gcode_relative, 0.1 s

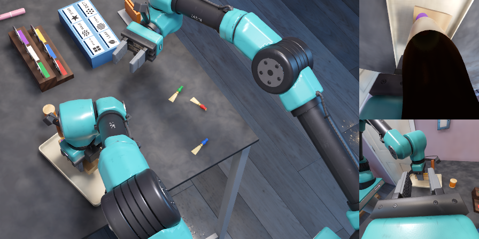R 743 -65 211, -24 97 3, 97 24 1, 39. L 677 137 48, 0 0 -100, 0 -100 0, 40. Camera 43 488 1367, 36 -39 -85, -70 -72 4

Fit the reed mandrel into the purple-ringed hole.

T1 G91 G1 X0.0 Y0.1 Z0.0
T2 G91 G1 X0.0 Y0.7 Z-1.8 A0.0 B0.2 C0.3 S0.6
